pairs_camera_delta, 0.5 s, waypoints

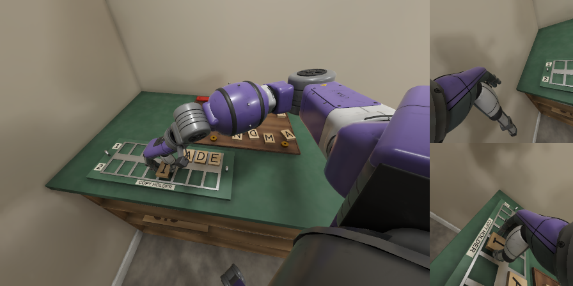R -164 80 462, -4 66 75, -99 -15 7, 35, tips 15 22 124, 24 71 126, 6 72 125, -11 43 56. L -471 70 207, 0 68 73, 64 56 -52, 96, tips 15 12 123, 21 -106 124, 4 -106 125, -13 -107 122. Base. Head -40 47. Camera 447, 0 -68 -73

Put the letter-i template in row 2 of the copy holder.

R: position x=+3 y=+8 z=+7 rotation rx=+0.1 ry=+0.3 rz=+1.5 grip=-15 thumb thumb_x=+2 thumb_y=+20 thumb_z=-5 index index_x=-1 index_y=-11 index_z=-3 middle middle_x=+0 middle_y=-10 middle_z=-3 ring ring_x=+0 ring_y=+0 ring_z=+0 | L: position x=+0 y=+0 z=+0 | base forward=+0 left=+0 turn_left=+0.0
